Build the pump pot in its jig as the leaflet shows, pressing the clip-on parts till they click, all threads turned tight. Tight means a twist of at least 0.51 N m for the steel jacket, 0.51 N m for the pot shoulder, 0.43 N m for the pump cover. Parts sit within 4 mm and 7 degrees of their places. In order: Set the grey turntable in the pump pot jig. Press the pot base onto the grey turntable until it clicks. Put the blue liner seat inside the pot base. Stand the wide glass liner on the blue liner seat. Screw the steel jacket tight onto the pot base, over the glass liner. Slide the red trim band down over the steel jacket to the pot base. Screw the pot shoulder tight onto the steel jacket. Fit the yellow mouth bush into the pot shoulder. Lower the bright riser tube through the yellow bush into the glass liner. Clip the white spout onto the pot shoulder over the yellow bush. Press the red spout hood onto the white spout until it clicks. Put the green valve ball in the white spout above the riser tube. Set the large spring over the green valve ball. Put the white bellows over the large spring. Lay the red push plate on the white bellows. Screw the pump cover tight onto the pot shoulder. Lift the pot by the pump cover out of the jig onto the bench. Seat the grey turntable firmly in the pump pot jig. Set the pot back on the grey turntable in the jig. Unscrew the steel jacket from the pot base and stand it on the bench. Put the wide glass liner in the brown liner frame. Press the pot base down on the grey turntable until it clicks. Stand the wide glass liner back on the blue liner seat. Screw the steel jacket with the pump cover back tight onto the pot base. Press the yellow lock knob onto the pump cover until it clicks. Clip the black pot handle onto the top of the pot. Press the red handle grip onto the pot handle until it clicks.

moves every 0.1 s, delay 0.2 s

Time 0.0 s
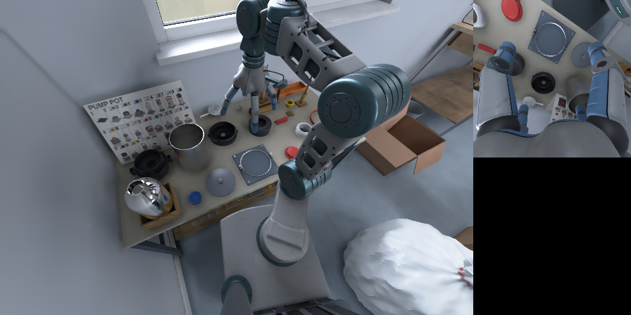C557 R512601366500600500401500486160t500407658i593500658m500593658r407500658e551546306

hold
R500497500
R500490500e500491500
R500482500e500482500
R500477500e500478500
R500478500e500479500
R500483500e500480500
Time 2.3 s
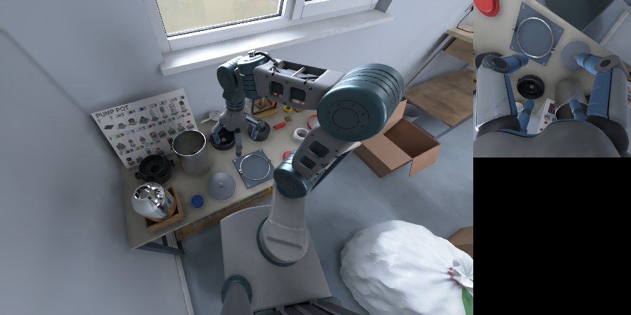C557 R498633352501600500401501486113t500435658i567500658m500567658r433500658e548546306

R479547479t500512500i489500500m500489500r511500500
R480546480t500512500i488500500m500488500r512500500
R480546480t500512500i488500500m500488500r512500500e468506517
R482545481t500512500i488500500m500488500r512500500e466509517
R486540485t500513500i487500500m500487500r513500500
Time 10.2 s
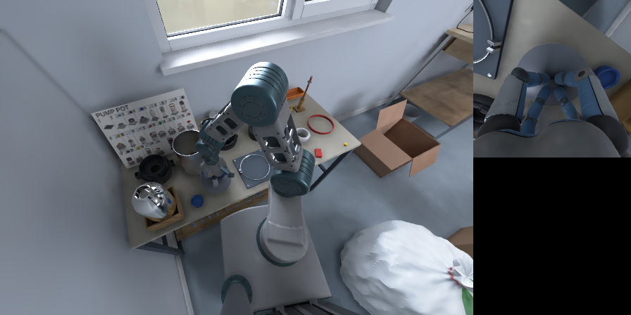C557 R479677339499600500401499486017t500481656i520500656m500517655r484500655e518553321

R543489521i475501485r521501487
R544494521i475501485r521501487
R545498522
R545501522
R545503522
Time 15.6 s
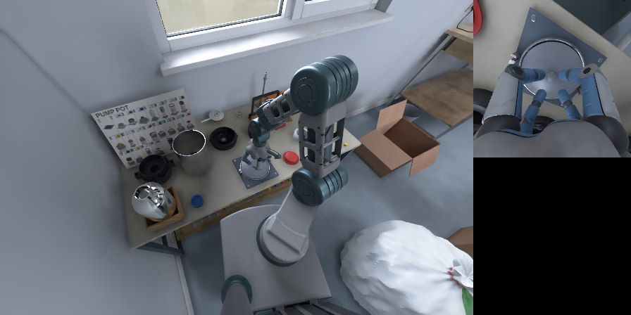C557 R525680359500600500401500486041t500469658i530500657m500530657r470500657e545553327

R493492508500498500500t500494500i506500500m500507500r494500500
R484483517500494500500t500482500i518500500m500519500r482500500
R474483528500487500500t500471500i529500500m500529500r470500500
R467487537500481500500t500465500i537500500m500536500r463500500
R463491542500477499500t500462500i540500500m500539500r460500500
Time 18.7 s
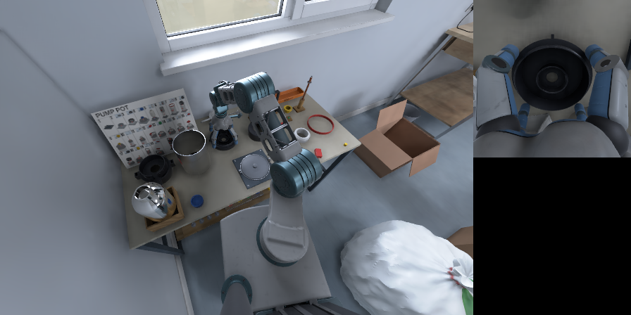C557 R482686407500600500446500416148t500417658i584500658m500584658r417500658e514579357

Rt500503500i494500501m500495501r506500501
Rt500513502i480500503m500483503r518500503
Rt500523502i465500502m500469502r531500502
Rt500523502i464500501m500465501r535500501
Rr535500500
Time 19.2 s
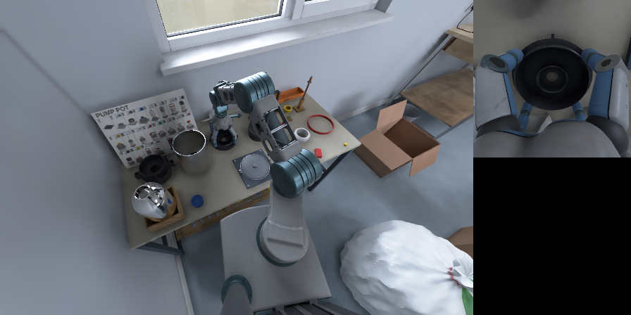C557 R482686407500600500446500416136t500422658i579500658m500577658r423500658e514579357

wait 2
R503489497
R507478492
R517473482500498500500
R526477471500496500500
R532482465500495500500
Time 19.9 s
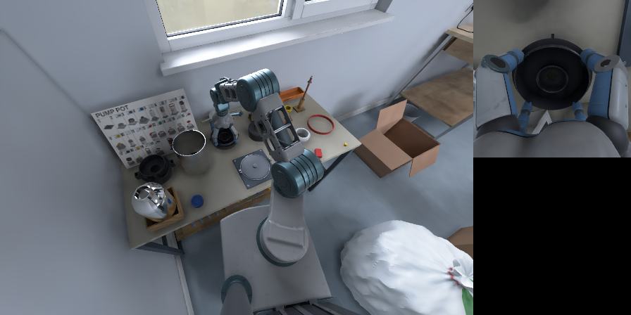C557 R485679403500600500447500415135t500422658i578500658m500577658r424500658e518572352

R534486463500495500500
R534489463499494500500e530480474
R534490463499494499500e530482472
R534491462499494499500
R533493462499494500500
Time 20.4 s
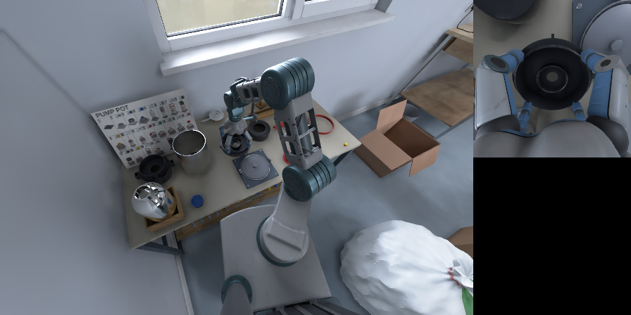C557 R503671383500600501455501411135t500422658i578500658m500577658r424500658e534559337

R534495462499494500500
R534496463499495500500
R530501467499496500500i465501500m499466500r534501500
R525506472499497499500i465501500m499466500r534501500
R516512482499498499500i465501500m499466500r534501500
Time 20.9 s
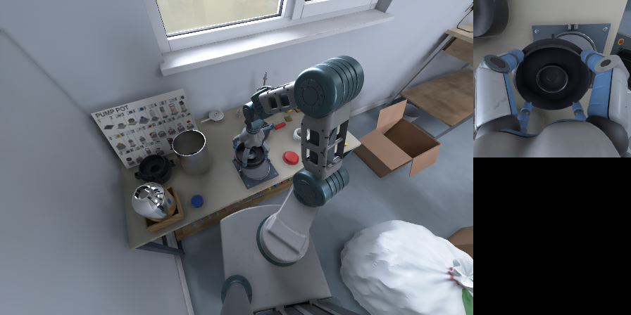C557 R519669365499600501464501407135t500422658i578500658m500577658r424500658e546552324

R508515491i465501500m499466500r534501500
R503511497i465502500m499466500r534502500
Ri465502500m499466500r534502500
R500499500i465502500m499466500r534502500
Ri465502500m498466500r534502500
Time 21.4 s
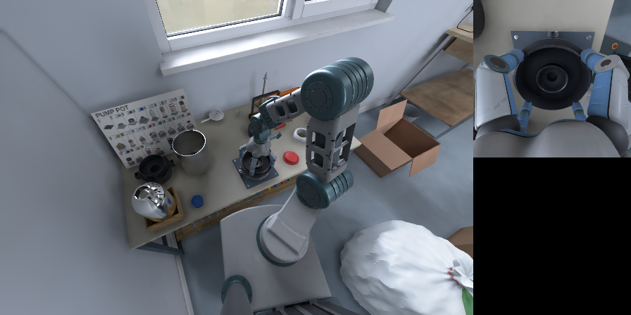C557 R525675358500600500466500406135t500422658i578500658m500577658r424500658e549552322

Ri465502500m498466500r534502500
Ri465502500m498466500r534502500
R500501500i465502500m498466500r534502500
R500503500500499500500i465502500m498466500r534502500
R500504500i465502500m498466500r534502500
R500504500i465502500m498466500r534502500
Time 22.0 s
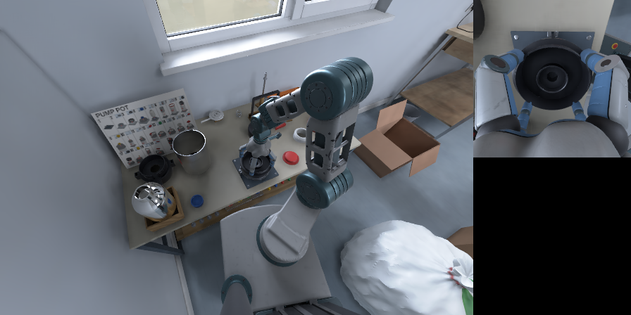C557 R525675358500600500467500406135t500422658i578500658m500577658r424500658e548552322

R500504500i465502500m498466500r534502500
R500505500i465502500m498466500r534502500
R500505500i465502500m498466500r534502500
R500504500i465503500m498466500r534502500
R500504500i465503500m498466500r534503500
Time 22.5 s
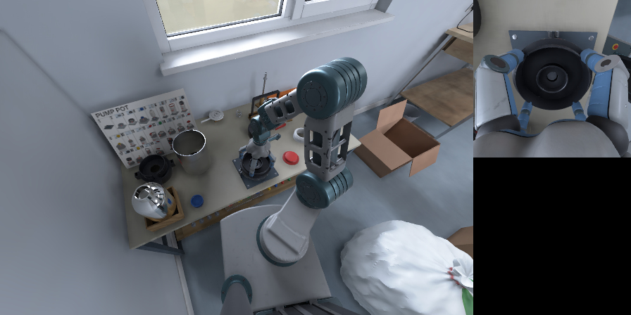C557 R525678358500600500467500406135t500422658i578500658m500577658r424500658e547553324

R500504500i465503500m498466500r534503500
R500504500i465503500m498466500r534503500
R500505500i465503500m497466500r534503500
R500505500i465503500m497466500r534503500
R500504500i465503500m497466500r534503500
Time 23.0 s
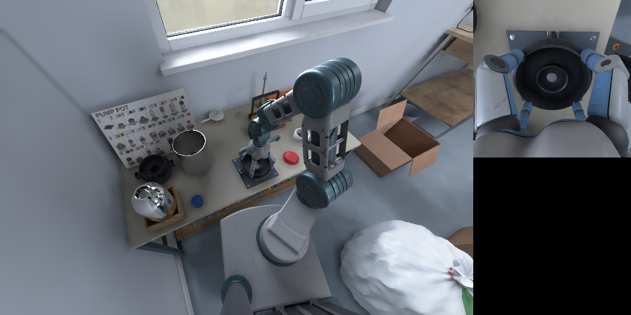C557 R525680358500600500467500406135t500422658i578500658m500577658r424500658e546554326

R500503500i465503500m497466500r534503500
R500500500i465503500m497466500r534503500
Ri465503500m497466500r534503500
Ri465503500m497466500r534503500
Ri465503500m497466500r534503500
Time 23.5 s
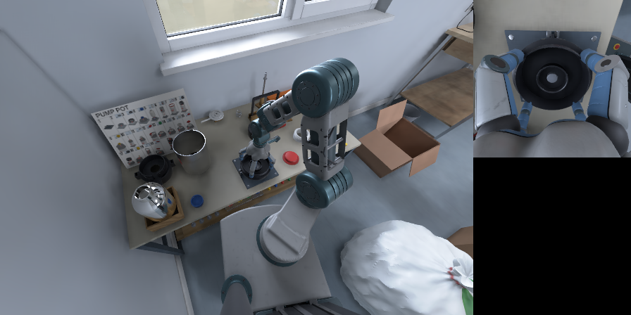C557 R525681358500600500467500406135t500422658i578500658m500577658r424500658e546554327

Ri465503500m497466500r534503500
Ri465503500m497466500r534503500
R499501500500499500500i465503500m497466500r534503500
R499503500i465503500m497466500r534503500
R499506500i465503500m497466500r534503500
R500508500i465503500m497466500r534503500
R500509500
R500511500
hold
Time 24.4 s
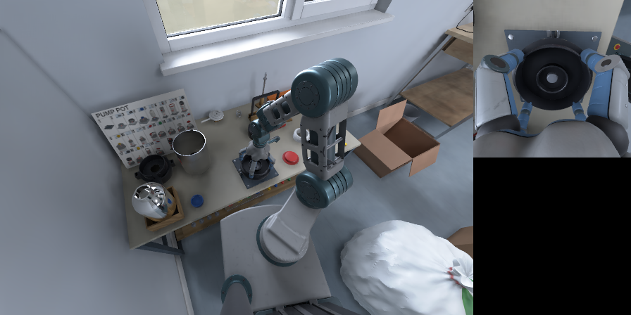C557 R525682359500600500467500406135t500422658i578500658m500577658r424500658e545554328

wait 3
R499509500
R499506500
R500503500
R500501500
R499500500
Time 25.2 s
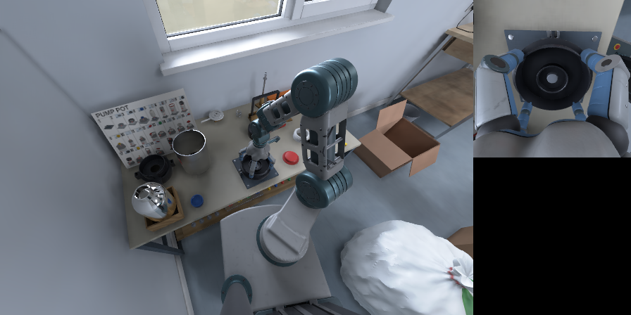C557 R525681358500600500467500406135t500422658i578500658m500577658r424500658e546554327

R499500500
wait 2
Rt500512501i480500502m500481502r519500502
Rt500501500i498500500m500498500r502500500
Rt500498500i502500500m500502500r498500500
Rt500496500i504500500m500504500r496500500
Rt500492500i508500500m500508500r491500500
Rt500491500i508500500m500509500r490500500
Rt500495500r493500500
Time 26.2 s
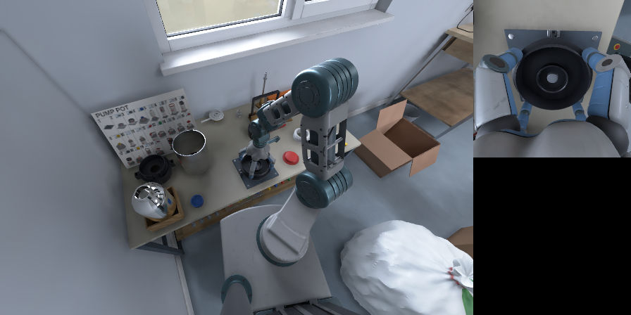C557 R525681358500600500467500405145t500417658i583500658m500581658r419500658e546554327

Ri501500500m500503500
R501496500
R501489500
R500485500
R500486500
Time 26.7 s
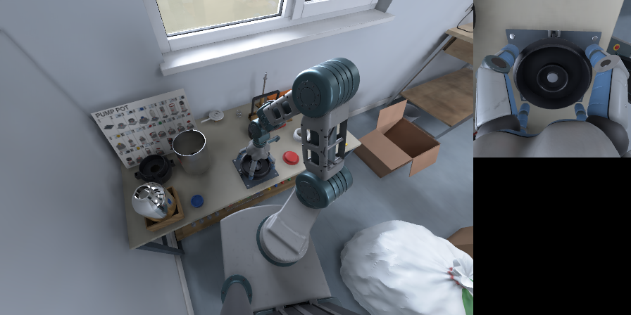C557 R525679358500600500468500405157t500412658i587500658m500588658r412500658e547553325

R500490500
hold
hold
hold
R491493494t500510500i490500500m500490500r510500500
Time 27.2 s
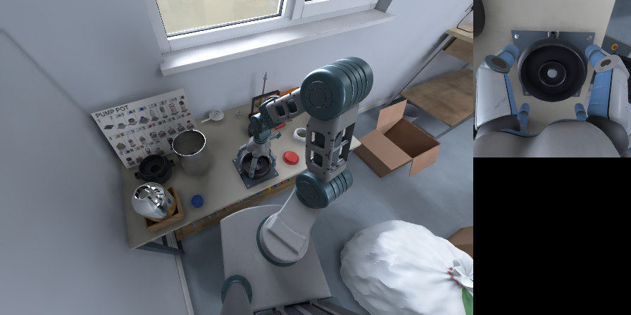C557 R525675358500600500468500405157t500412658i587500658m500588658r412500658e549551322

R480487487t500511500i488500500m500489500r511500500
R469488479t500511500i489500500m500489500r511500500
R461493474t500511499i489500499m500490499r510500499
R456497471t500511500i489500500m500490500r510500500
R454499470t500511500i489500500m500489500r510500500e480502495
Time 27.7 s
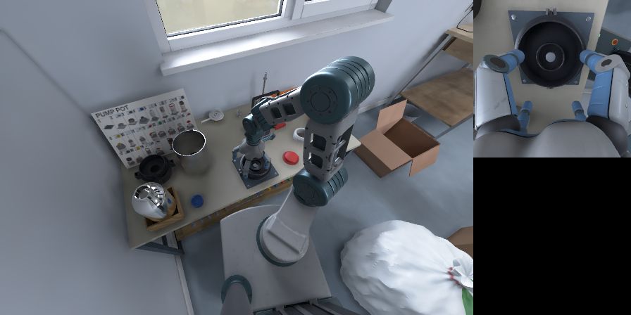C557 R513670350500600500467500405131t500426658i575500658m500576658r424500658e545549317

R454500470t500512500i488500500m500489500r511500500
R454501469t500512500i488500500m500489500r511500500
R453502469t500512500i488500500m500489500r511500500
R453503470t500512500i488500500m500489500r511500500
R455504470t500505500i490500500m500488500r511500500
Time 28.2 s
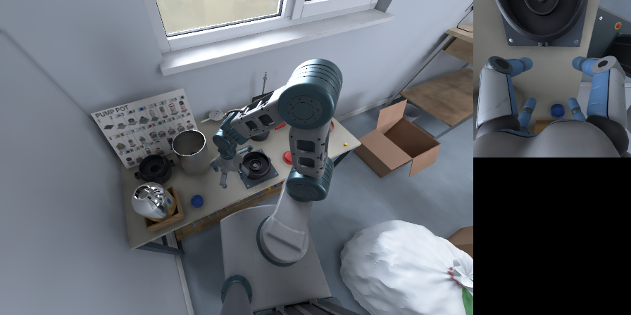C557 R488670334500600500467500405097t500444658i558500658m500560658r440500658e531550315

R454505470t500505500i495500500m500495500r510500500
R455506470i496500500m500495500r505500500
R457507472t500503499i496500499m500496499r503500499
R463510476t500509498i486500497m500486497r512500497
R471513481t500501500i499500500m500498500r502500500
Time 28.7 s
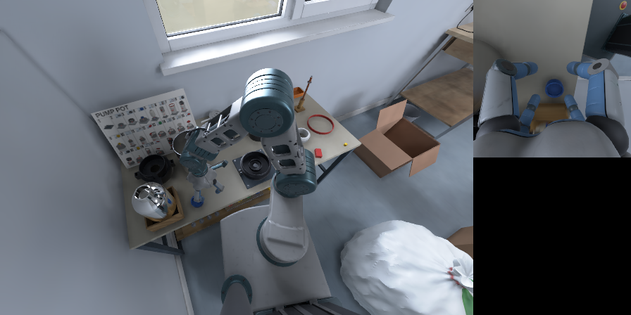C557 R464673318501600500467500405079t500452658i548500658m500550658r451500658e511554312

R482515488
R491515494t500496501
R497510498r497500500
R499503499t500499500m500501500
Ri501500500
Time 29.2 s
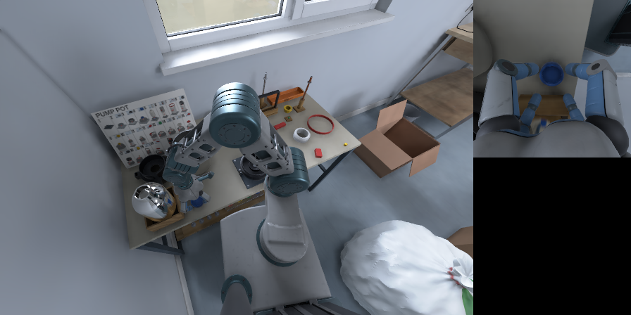C557 R455680312500600500467500405075t500453657i546500657m500547658r453500658e500559310

hold
R500502501
R500510501
R501519501
R501521501
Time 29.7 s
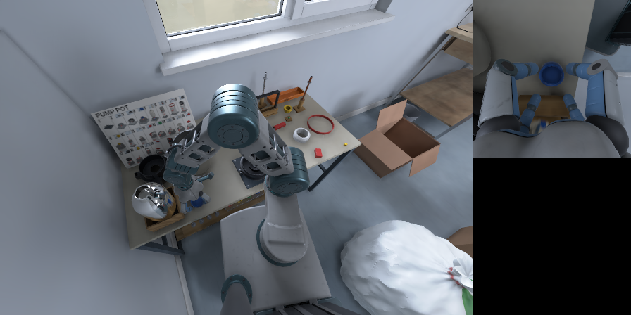C557 R454682312500600500468500405076t500453657i547500657m500547658r452500657e498560311

R500517501
R500509500
hold
R501501500
hold
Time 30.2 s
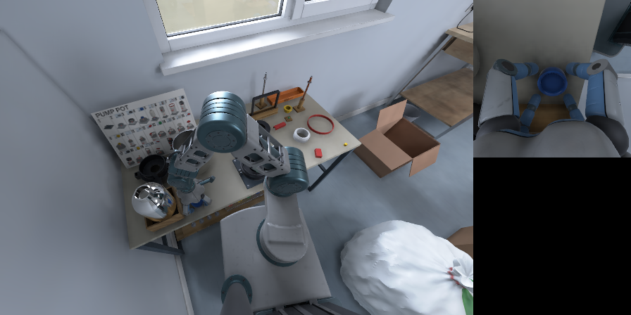C557 R455689312500600500468500405076t500453657i547500657m500547658r452500657e494563311

R500500500t500506500i494500500m500494500r506500500
Rt500512500i488500500m500488500r512500500
Rt500512500i488500500m500488500
Rt500510500i489500500m500488500r512500500
Rt500503499i495500499m500494499r505500499
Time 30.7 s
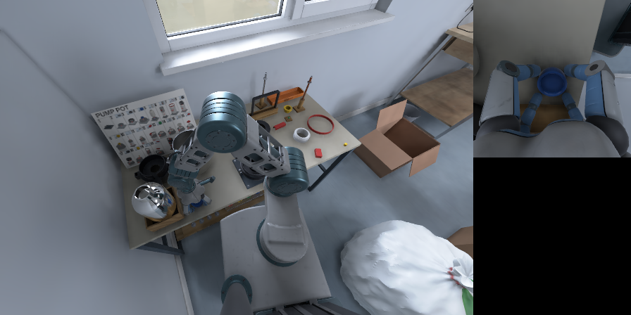C557 R455689312500600500468500405057t500463657i538500658m500539658r461500657e494563311

Rt500507497i488500496m500487495r511500496
Rt500513494i480500491m500479491r518500492
Rt500514495i479500492m500478491r519500493
Ri480500492m500479492r518500493
Rt500512496
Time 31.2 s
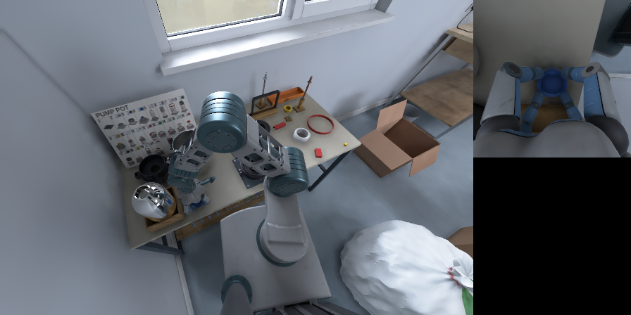C557 R455689312500600500468500405052t500465657i535500657m500536657r465500657e494563311

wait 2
R502487501
R505473504500501500500
R516467511500503500500
R527470518500505500500
R536476523500507500500
R540483525500508499500
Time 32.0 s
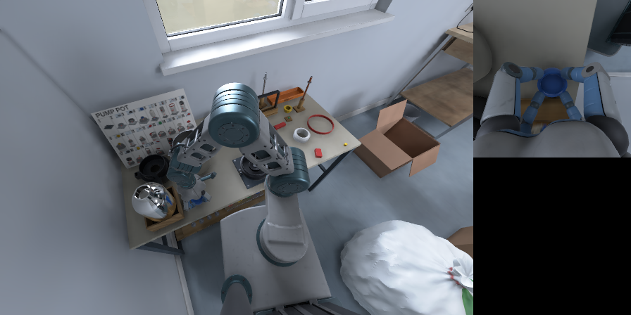C557 R459678316500600500465500406052t500465657i535500657m500536657r465500657e507556312

R542489527500508499500
R542492528500508500500
R542494528500508500500
R543496528500508499500
R543498528500508499500
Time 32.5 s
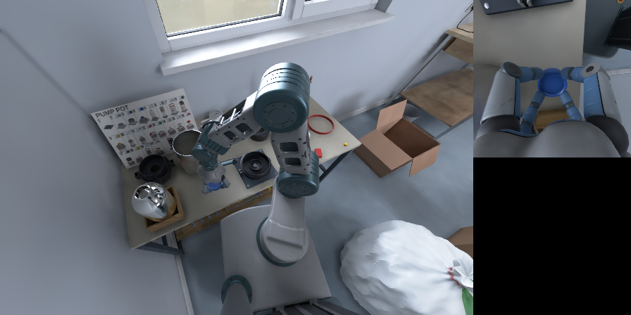C557 R481671330499600500452500413052t500465657i535500657m500536657r465500657e528550315

R543499528500509499500
R543499528500509499500
R542500528500508500500
R542502528500508500500
R542504527500508499500
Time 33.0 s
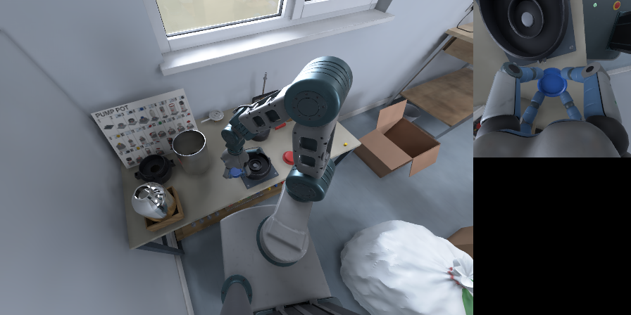C557 R504670345500600500438500421052t500465657i535500657m500536657r465500657e542549317

R537507524501506499500
R531511520501503500500
R520514514e505508512
R510516507500501500500e500509512
R503510502
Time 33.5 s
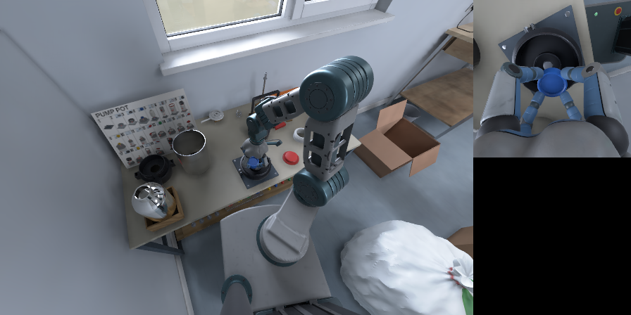C557 R524674357500600500431499428052t500465657i535500657m500536657r465500657e548552322

R500503500
hold
hold
R500500500
R501501500
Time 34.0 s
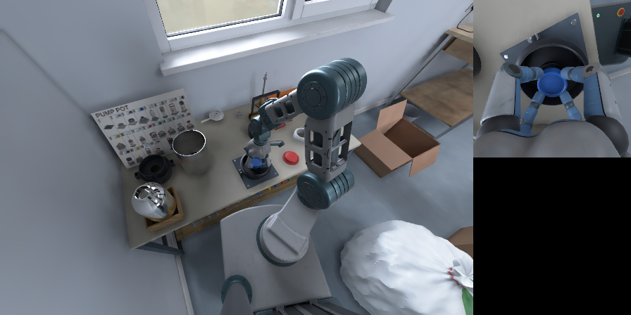C557 R525678358500600500430500428052t500465657i535500657m500536657r465500657e548553324

R501502500
R501504500
R500505500
R500505500
R500504500
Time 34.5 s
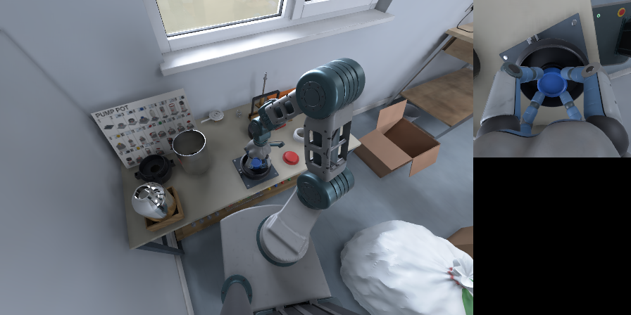C557 R525679358500600500430500428052t500465657i535500657m500536657r465500657e547554325

R500504500
R500505500
R500505500
R500504500
R500503500
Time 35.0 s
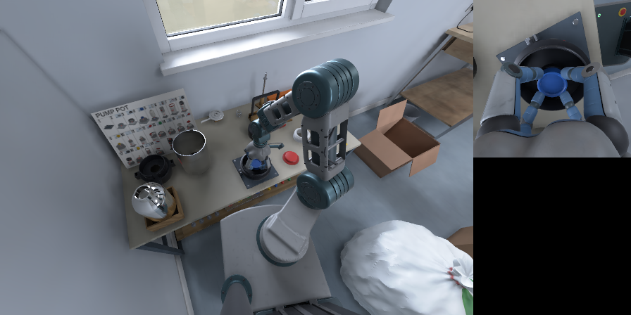C557 R525682358500600500430500428052t500465657i535500657m500536657r465500657e546555327

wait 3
Rt500506498i490500497m500489496r509500497
Rt500499500i501500500m500499500r499500500
Rt500498500i502500500m500502500r498500500
Rt500496500i504500500m500504500r496500500
Rt500492500i508500500m500509500r492500500
Rt500491501i508500500r492500501
